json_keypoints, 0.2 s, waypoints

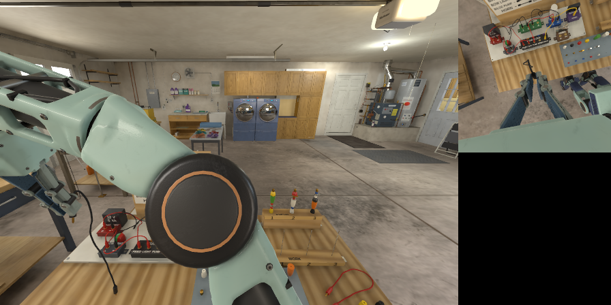R 291 477 462, 35 0 -94, 0 -100 0, 11. Base. Camera 13 136 682, 94 1 -34, 1 -100 0
{"arm": {"points": [249.1, 477.5, 575.0, 290.5, 492.5, 462.3, 290.6, 461.9, 462.4]}, "base": [0.0, 0.0, 0.000]}

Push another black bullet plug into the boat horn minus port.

{"arm": {"points": [249.1, 477.5, 575.0, 290.5, 487.2, 462.4, 290.5, 467.2, 462.4]}}
